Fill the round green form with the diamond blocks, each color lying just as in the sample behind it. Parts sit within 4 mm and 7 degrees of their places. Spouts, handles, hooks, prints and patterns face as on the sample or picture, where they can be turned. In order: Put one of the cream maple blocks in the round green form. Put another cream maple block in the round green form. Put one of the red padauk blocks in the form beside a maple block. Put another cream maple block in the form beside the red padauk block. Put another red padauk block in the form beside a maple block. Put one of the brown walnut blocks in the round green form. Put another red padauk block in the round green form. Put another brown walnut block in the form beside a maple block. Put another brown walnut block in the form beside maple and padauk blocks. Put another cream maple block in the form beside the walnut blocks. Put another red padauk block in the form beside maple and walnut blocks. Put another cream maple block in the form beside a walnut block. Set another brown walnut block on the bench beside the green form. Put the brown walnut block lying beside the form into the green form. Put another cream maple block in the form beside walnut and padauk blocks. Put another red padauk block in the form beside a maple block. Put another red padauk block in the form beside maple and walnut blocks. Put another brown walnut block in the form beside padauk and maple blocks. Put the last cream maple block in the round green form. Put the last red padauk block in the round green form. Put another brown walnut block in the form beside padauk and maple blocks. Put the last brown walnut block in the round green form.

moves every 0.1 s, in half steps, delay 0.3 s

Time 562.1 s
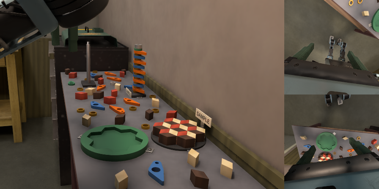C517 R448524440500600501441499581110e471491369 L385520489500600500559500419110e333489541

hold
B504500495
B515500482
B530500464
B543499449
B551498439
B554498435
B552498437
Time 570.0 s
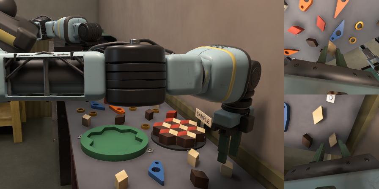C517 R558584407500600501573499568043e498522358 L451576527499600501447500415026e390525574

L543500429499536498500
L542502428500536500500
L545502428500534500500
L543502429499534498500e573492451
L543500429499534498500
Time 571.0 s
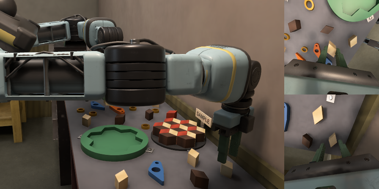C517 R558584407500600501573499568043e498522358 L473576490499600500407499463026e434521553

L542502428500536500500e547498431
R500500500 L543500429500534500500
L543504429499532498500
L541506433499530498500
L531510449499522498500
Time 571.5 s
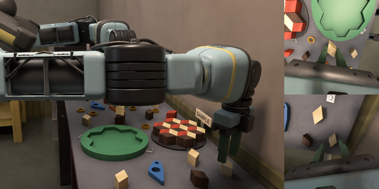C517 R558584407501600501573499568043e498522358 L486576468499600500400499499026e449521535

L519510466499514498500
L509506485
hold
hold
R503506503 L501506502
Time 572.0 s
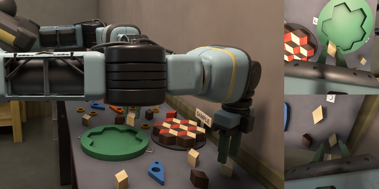C517 R558584407500600501573499568043e498522358 L495578452499600500403499523026e456524520

R504512505 L503514500
R504516505 L502524499
R503518503499500498500 L500530500
R501518502 L500532500e502512499
R500516503 L501532502e500508500
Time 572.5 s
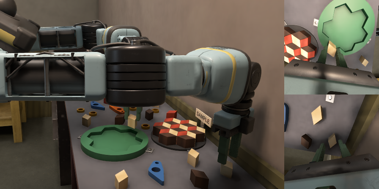C517 R558585408500600501573499568043e498523359 L496580452500600500403500523026e457525519

L503524503
R500504500 L503514503
hold
hold
hold
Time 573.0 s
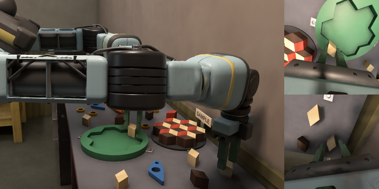C517 R559589408501600500573499568043e498525360 L496588452500600500403500523026e457528519

R500500500500500500479 L500502500500500500510
L500502500500500500505
hold
hold
R500496500 L500496500
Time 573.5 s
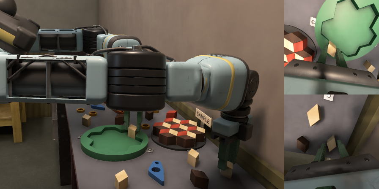C517 R559590408501600500573499568029e498525360 L496589452500600500403500523033e457528519

R500480500 L500482503
R497462503 L499470506500498500500
R480442511 L497466518500492500500
R459432523 L492470532500486500512
R434448536500498500500 L488478543500478500500
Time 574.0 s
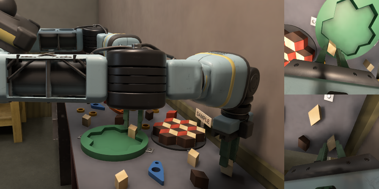C517 R559587408501600500573499568026e498524360 L496586453500600500403500523031e457528519

R413476545500496503500 L488488548500470500500
R402494548500496503500 L489496550500466500500
R401500549 L489498550500464500500e479492540
R401502552501498502500e497486500 L488500548501462502500
R401502552501496502500e499486508 L488500548501464502500
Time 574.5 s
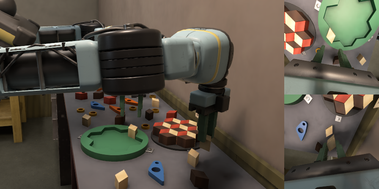C517 R542575417501600500572499569026e496516355 L494580463500600500400500503043e453524528

R401502552e500484516 L487500551500464500500
R405502554501498502500 L487500551500464500500
R413504552500496500500 L489500550500464500500
R428504548500496500500 L489498550500464500500
R449508536 L489500550500464500500
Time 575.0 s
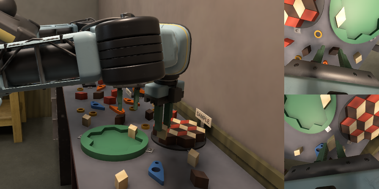C517 R515576431501600500570499571026e496512355 L491580477500600500405500469043e447523539

R469512522 L489502550500464500500
R488510510501498502500 L488502548501464502500e468496534
L488500548501464502500e468492531
L488500548500464500500
L487500551500464500500
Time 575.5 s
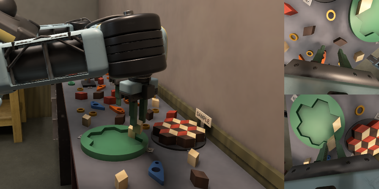C517 R500578441501600500569499572026e497512364 L488580490500600499421500438043e439524549

R500500500 L487500551500464500500
L489500550502464499500
L488500548503464500500
L488500548501464502500
L489500550500464500500
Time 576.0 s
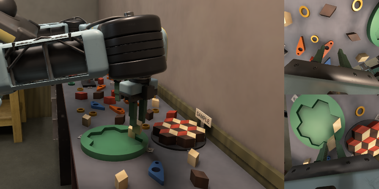C517 R500578441500600501568499573026e497512364 L484580504500600499447500415043e429524557

L487500551500464500500e462494523
L486500550500464500500
L488500548500464500500
L489502550500464500500
L489500550500464500500
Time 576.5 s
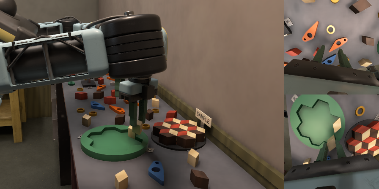C517 R501577441500600501568499573026e497512364 L481580518500600500479500402043e420524564

L486500550500464500500
L486500550500464500500
L489500550501464502500
L489502550501464502500
L489502550502464499500
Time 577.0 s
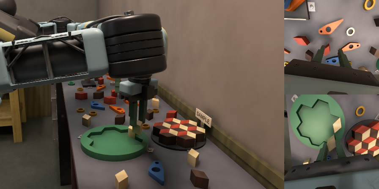C517 R501578441500600501568499573026e497512364 L478580531500600499514499401043e411524568

L486500550502464499500e472496510
L486500550500464500500e475494507
L489502550500464500500
L489506550500466500500
L488512546500470500500
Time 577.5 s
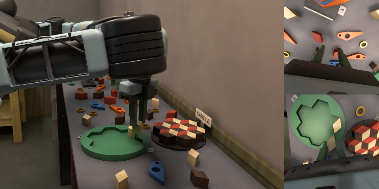C517 R500578441500600501568499573026e497512364 L475581545500600500546500411043e403525572

L492514535500478500500
L495516522501486502500
L498510510503492500500
L500502503502498499500
hold
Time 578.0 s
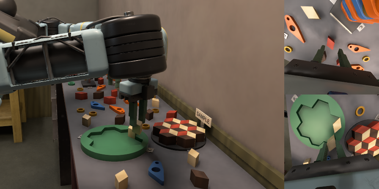C517 R500578441500600501568499573026e497512364 L472583556500600499568500426043e397526573

L500500500
L500502500
R500508500 L500512500
R500518500 L501522502499498498500
R498526501 L501526502
R501530502 L501522502
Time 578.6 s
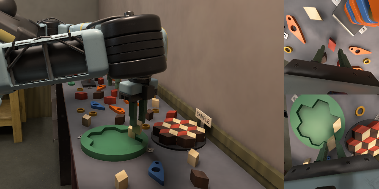C517 R501578441500600501568499573026e497512364 L472584558500600500570500428043e396527573

R503532500 L502514499
R502534499 L502508499
R503524500 L500504500
R503512500
R503504500
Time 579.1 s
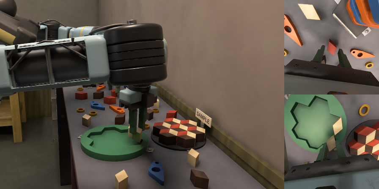C517 R501585441500600501568499573026e498516365 L472589558501600500570499429043e396528573

hold
hold
hold
R500502500500500500510 L500500500500500500480
R500502500500500500505
hold
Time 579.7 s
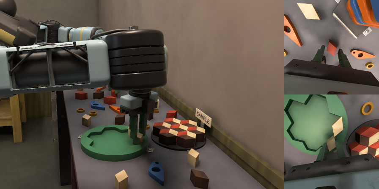C517 R501588441500600500568499573026e498518365 L472590558501600500570499429043e396529573

hold
R502490499e497488500 L500488500e500502500
R503472497 L502470499e500486500
R518462491500502500500 L503452487500502500496
R547462475500508500500 L506434467500506500500
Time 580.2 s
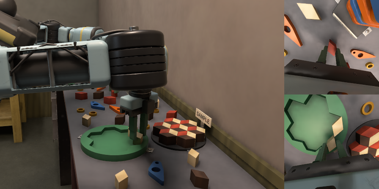C517 R501588441500600500569499573031e498518365 L472590558501600500570499429026e396529573

R571474461500512500512 L509440441500510503500
R584490455500514500500 L513464417501510502500
R584500455500516500500 L516486405500512500500e544486488
R584502455500516500500 L516496402498512501500e549486484
R583504456499516498500 L516500402498512501500
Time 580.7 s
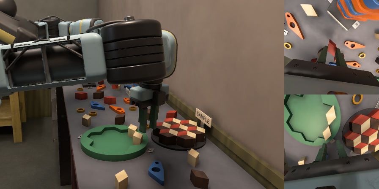C517 R508580437500600501571499570031e497514360 L473578553501600500568499427026e399524573

R581508457499514498500 L516502402500512500500
R565512466500514500500 L516502402499512498500
R538518480500512500500 L516500402499514498500e562490468
R517518492 L516500402500514500500e564486461
R506508498499502498500 L515500401500512500500
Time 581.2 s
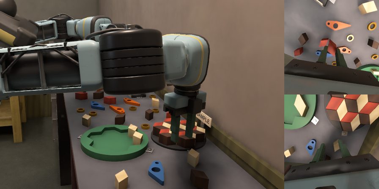C517 R533581424500600500581500558043e497517356 L477575524500600500559500419026e413522567

L515502401498512501500
R500500500 L515502403498512501500
L516500402499512498500
L516500402499512498500e558490438
L516500402500514500500
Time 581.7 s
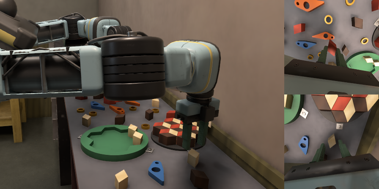C517 R539584421500600500585500553043e497519356 L481576497500600500548500413026e431520556

L516500402500514500500
L515504403500512500500
L514504409499512498500
L512506426499510498500
L508510452500508500500e519498459
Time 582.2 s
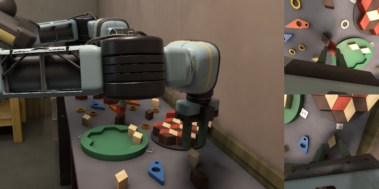C517 R539584421500600500585500553043e497519356 L485576470499600500537500407026e447519537

L504510473500506500500
hold
hold
hold
hold
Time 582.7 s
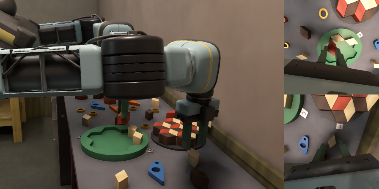C517 R539584421501600500585500553043e497519356 L488578453499600500529500404026e455519523

R500510500502502499500 L500508500499500498500
R500522503 L500518500
R501526502 L500526500
R501522502 L501528502
R500516500 L501532502
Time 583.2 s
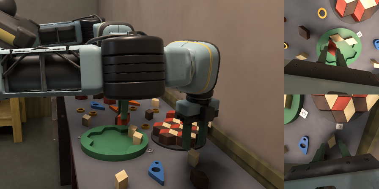C517 R539584421501600500585499553043e497519356 L488579453500600500529500404026e455520523

L503534503
R500502500 L503524503
L504512505
hold
L501502502
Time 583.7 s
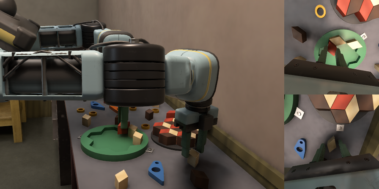C517 R539589421501600501585499553043e497522356 L488587453500600499529499404026e455525523

hold
hold
R500500500500500500480 L500502500500500500510
L500502500500500500505
hold
hold
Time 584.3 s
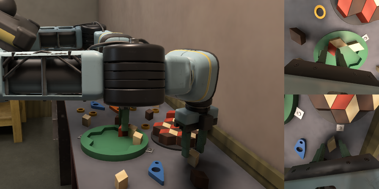C517 R539589421501600501585499553042e497522356 L489588454500600499529499404026e455526524

R500490500 L500490500
R500472500500500500496 L498472504
R491452505500498500500 L488460523500504500500
R476434514500496500500e494462499 L470462552500510500500e489486522
R459440528500494500500e495462504 L456474576500514500512e459478574
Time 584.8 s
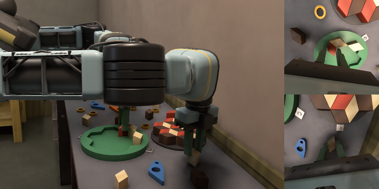C517 R539588421501600500585499553026e497521356 L489587454500600499529499404031e455525524

R440464541500492500500e498476510 L448488588497518500500
R427486546498490501500e499482514 L446496592498520501500
R424496549500490503500 L448500591501520502500
R424500549501490502500 L448502591501520502500
R424502549500490500500 L446502592501520502500
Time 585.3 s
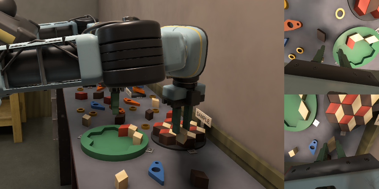C517 R528575428501600501582498557026e496514357 L479580472501600499517499402043e446520539

R424502549500492500500 L446500592501520502500
R424500549501492502500 L448500591500520500500e407506563
R424500549501490502500 L448500591500520500500e398502559
R424500549500490500500e499488550 L446500592501520502500e397506550
R425502548498490501500e497486554 L446500592501520502500e393510540
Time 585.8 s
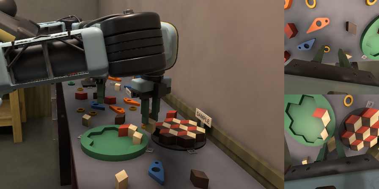C517 R507575441501600501577499564026e497511364 L464580497500600499498499400043e425522561

R427504549500490500500 L449500593501520502500
R437512540500492500500 L448504591501520502500
R459510525500494500500 L448500591500522500500
R477510513 L449504587500522500500
R491506505501498502500 L453508582501520502500
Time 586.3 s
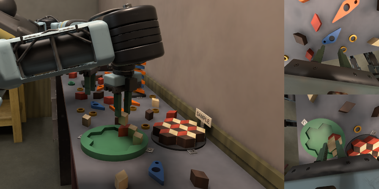C517 R487576454501600500570499571026e496509377 L450580522500600500479500402043e396525573

L462512564501518502500
L476516540501514502500
L489516519500510500500
L498508507
hold
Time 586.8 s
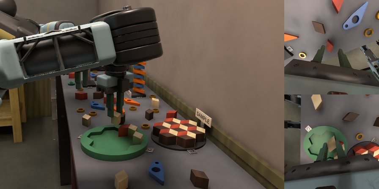C517 R483578457500600501569499573026e496510382 L438582543500600500461500408043e369529575

hold
R500506500499500498500 L499512498503498500500
R498514501 L496524498503496500500
R498524501 L497526500
R500530500 L498524501
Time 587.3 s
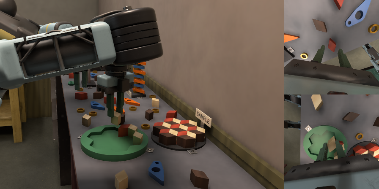C517 R483578457500600501569499573026e496510382 L438584545500600500459500409043e366529575

R500534500 L500516500
R501532502
R503524503 L500502500
R503514503
hold
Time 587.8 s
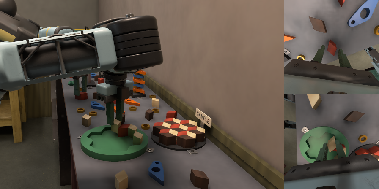C517 R483585457501600500569499573026e497513383 L437590545500600501460501408043e366530575

hold
R500502500500500500510 L500500500500500500480
R500502500500500500505
hold
hold
R502496499 L500496500
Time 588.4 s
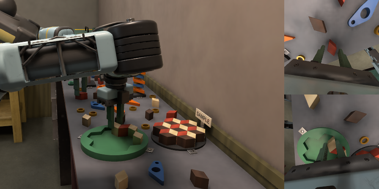C517 R483588458501600500569499573028e497515384 L437590545500600501460501408042e366530575

R503482497 L500482500
R508466491 L502462496500500500496
R528462467500494500500e500478462 L510442477500494500500
R550468441500490500512e501482435 L519432456500488500500
R566482426500488500500e502494419 L531450434500484500500e569478506
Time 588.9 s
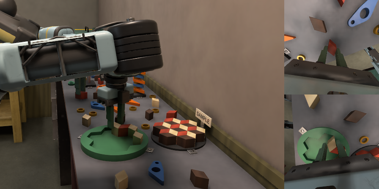C517 R483587458501600500569499573031e497515384 L437588545500600501460501408026e366530575

R571494419498486501500e499504413 L539476417500482500500e589476502
R573500418498486501500e496510416 L541492410500480500500e597476496
R573502418500486500500e493514421 L541500408500480500500
R573500418500486500500e488508425 L541500408499480498500
R574502417500484500500 L541502408497480500500
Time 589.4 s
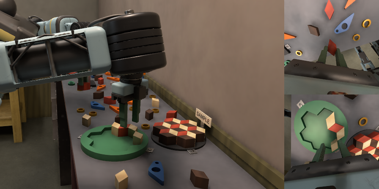C517 R497580442501600500562499579043e497512366 L443575531500600501471501404026e380525575

R573500418500484500500 L541502408497480500500
R573502418499486498500 L541502408500480500500
R574502420499486498500 L541500408500480500500e599484448
R572502421500484500500 L540500409499480498500e593486440
R566504426500484500500 L540500409499480498500e587488435
